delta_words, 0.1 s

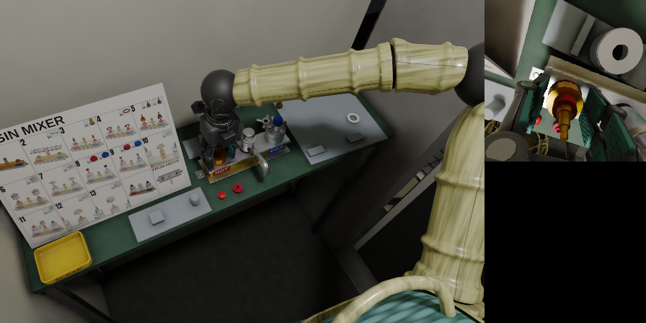R 0 759 512, 0 100 0, 85 0 53, 51. Base. Camera 832, 7 84 54, 100 -8 0

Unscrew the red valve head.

R up 1 near 1 cw 27 B500500500
